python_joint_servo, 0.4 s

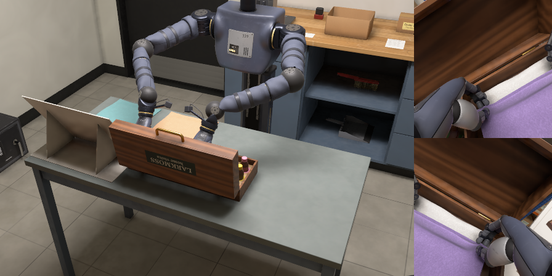R joints 80 28 -96 69 -116 44 -127, 702 -114 858, -2 17 -98, 100 8 -1, 2, tips 16 42 123, 24 58 125, 6 59 125, -10 43 56, -22 41 51. L joints 84 24 -103 74 55 -48 75, 687 80 858, 1 -18 -98, -100 -7 0, 3, tips 16 -41 122, 23 -59 125, 6 -59 124, -10 -43 56, -22 -42 51. Torso joints 673. Base. Camera 1839 814 1885, -72 -42 -56, -49 87 -1
right.servo_j([1.397, 0.482, -1.671, 1.209, -2.032, 0.772, -2.221])
right.gripper.move(0.002)
right.move_thumb(0.016, 0.042, 0.123)
right.move_index(0.024, 0.058, 0.125)
right.move_middle(0.006, 0.059, 0.125)
right.move_ring(-0.010, 0.043, 0.056)
right.move_little(-0.022, 0.041, 0.051)
left.servo_j([1.464, 0.417, -1.799, 1.296, 0.964, -0.845, 1.317])
left.gripper.move(0.003)
left.move_thumb(0.016, -0.041, 0.122)
left.move_index(0.023, -0.059, 0.125)
left.move_middle(0.006, -0.059, 0.124)
left.move_ring(-0.010, -0.043, 0.056)
left.move_little(-0.022, -0.042, 0.051)
torso.move(0.673)
base.move(0.000, 0.000, 0.000)

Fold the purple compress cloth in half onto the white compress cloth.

right.servo_j([1.385, 0.452, -1.669, 1.145, -2.014, 0.753, -2.256])
right.gripper.move(0.000)
right.move_thumb(0.017, 0.057, 0.117)
right.move_index(0.022, 0.050, 0.122)
right.move_middle(0.006, 0.050, 0.121)
right.move_ring(-0.010, 0.042, 0.056)
right.move_little(-0.021, 0.041, 0.051)
left.servo_j([1.449, 0.397, -1.795, 1.239, 0.976, -0.822, 1.284])
left.gripper.move(0.000)
left.move_thumb(0.017, -0.053, 0.117)
left.move_index(0.022, -0.052, 0.122)
left.move_middle(0.006, -0.053, 0.121)
left.move_little(-0.021, -0.042, 0.051)
